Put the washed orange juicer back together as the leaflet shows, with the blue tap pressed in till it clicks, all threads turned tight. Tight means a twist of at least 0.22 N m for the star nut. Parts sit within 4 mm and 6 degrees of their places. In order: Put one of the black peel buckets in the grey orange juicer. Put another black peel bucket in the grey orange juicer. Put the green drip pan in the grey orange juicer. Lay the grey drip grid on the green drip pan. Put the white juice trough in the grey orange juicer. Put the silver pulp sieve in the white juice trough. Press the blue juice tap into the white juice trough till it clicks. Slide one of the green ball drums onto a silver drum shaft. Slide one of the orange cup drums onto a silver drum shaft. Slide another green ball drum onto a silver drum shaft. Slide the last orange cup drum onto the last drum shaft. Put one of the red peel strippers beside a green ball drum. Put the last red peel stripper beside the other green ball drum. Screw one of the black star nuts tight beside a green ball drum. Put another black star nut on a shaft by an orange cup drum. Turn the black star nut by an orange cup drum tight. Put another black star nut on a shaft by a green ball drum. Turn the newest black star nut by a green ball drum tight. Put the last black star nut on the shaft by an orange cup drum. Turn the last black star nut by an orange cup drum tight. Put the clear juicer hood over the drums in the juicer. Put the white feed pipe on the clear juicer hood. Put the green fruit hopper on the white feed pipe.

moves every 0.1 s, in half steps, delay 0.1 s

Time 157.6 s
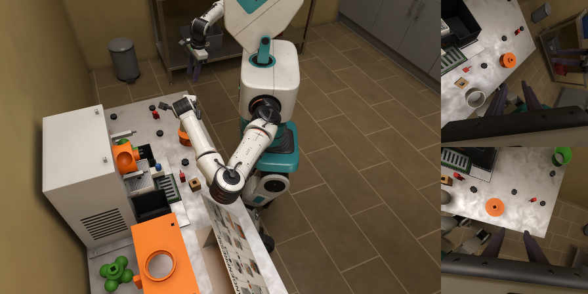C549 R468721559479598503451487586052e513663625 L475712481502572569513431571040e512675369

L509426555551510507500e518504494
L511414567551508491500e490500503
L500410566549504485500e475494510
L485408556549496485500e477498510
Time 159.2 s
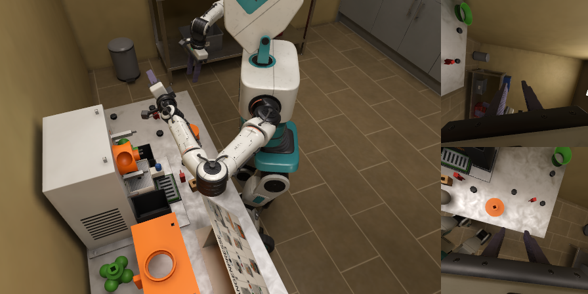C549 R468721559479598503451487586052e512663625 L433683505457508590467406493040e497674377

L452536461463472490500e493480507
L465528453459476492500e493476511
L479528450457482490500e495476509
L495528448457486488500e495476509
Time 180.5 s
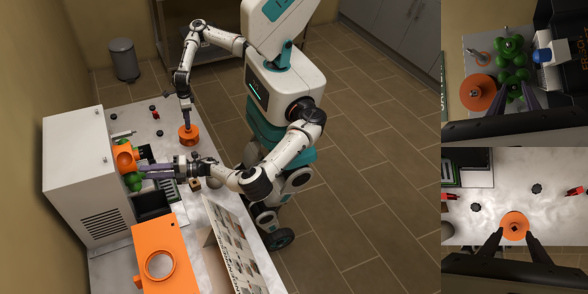C549 R460768529500600500477500597064e476683600 L427734426400501492501600500037e530688382

R503554499500504500500
R500550500500504500500
R500542500
R500532500
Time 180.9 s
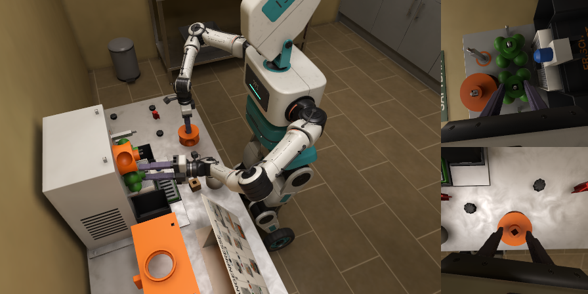C549 R461779529500600500480500598064e475687598 L427733426400501492501600500052e530688382

R500518500
hold
hold
R500500500500500500460
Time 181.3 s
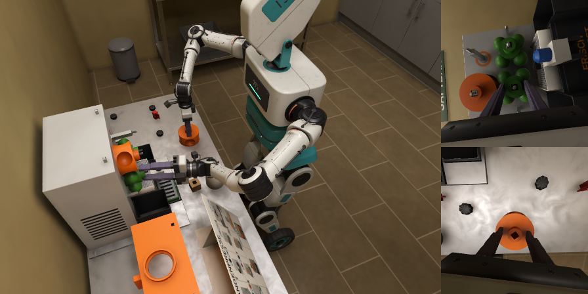C549 R461782528500600500480500598064e475688597 L427734426400501492501600500052e530688382

R499500502500500500460
R500500500500500500460
R500500500500500500460
R501500498500500500490
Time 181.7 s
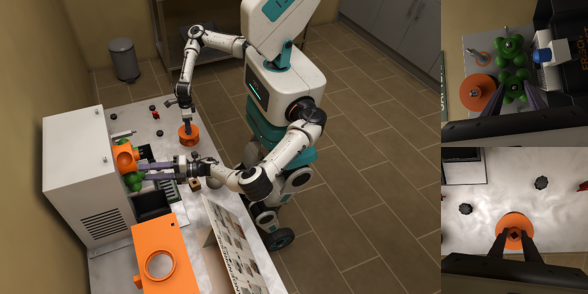C549 R461782529500600500480500598038e475688598 L427734426400501492501600500052e530688382

R500500500500500500490
R500500500500500500490
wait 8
R500472494 L525498501
R498442482 L552494498503500499500
R494418459e482464478 L558480483515490499500
R491410439499500502500 L553468466529478498500
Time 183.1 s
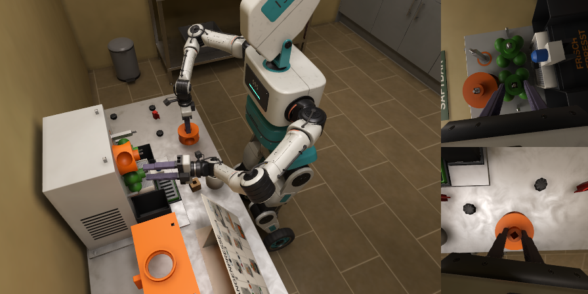C549 R461774526500600500480500598038e473684596 L434733425400502491502600502052e534687378

R485412426491504512500 L558462449540470496500
R483418421482508521500 L562460436547468494500
R482424423472512534500 L565462430549466495500
R478428428467516543500 L562468425549464495500
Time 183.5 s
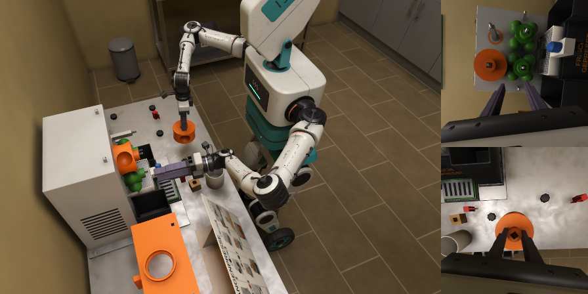C549 R458758512492599494483505598038e470679590 L445726415404510474502596529052e542686373

R477430430464518544500 L562476421549464495500e562480472
R477430430462518544500 L562482419549464495500e567476474
R477428430462516545500 L564486419547464494500
R477426430464516546500 L564488419547464494500
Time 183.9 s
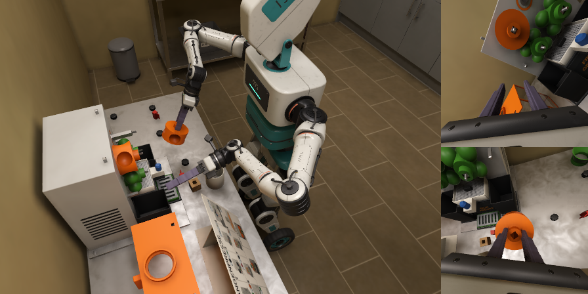C549 R452741494453583470491530595038e469678587 L461719396416530455492575565052e561681365

R477426430464518546500 L566492420547466494500
R477424430462518545500 L570494422543468495500
R479424430462516545500 L576490417527480497500
R478424434464516546500 L582486411
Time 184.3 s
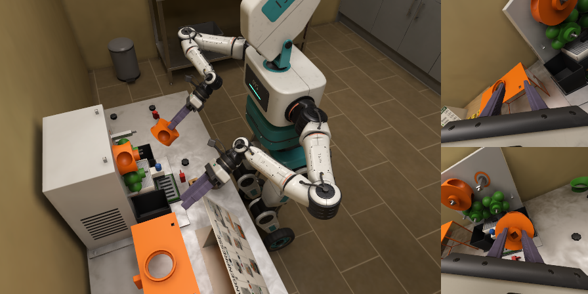C549 R447725479425551459489552585038e463683570 L476717379429549449476551583052e584679363

R481428437464516544500e487522403 L587484409
R483434442468514539500e493514410 L589486410e653520549
R483446453473512533500e499512427 L586488419e635528557
R485462465479508526500 L580488428e609530562
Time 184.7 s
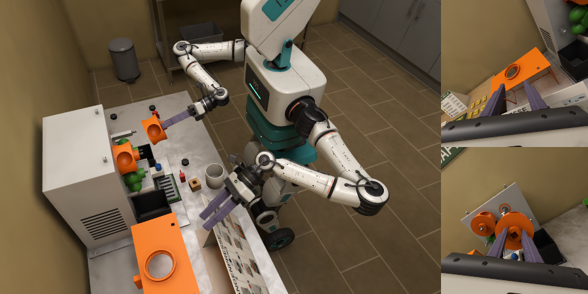C549 R444712467410519460481565573038e461686554 L493715361429550450476550583052e611682368

R489476479487504519500 L567488442
R492488488491504512500 L551492455
R496494494495502507500 L535496470
L522498481
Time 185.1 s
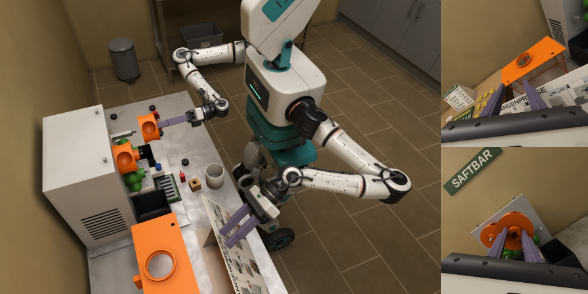C549 R441707462407501463475570567038e461688546 L507712348429550450476550583052e630686380

R500498500 L512498492
hold
hold
hold
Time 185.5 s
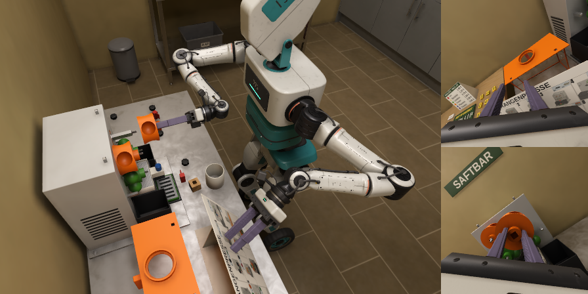C549 R441707461407501463474570566038e461689546 L510712346430550449476550583052e633686383

R487498495 L500500500
R473496488499502502500
R469496486
R473496488
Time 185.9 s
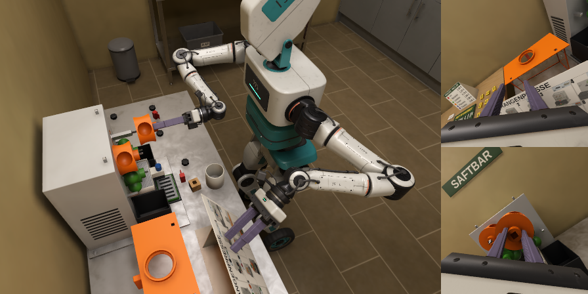C549 R437707460407501464475570567038e461688546 L510712346430550449476550583052e633686383

R478496492
R481496495
R489498496
R494498498499500502500
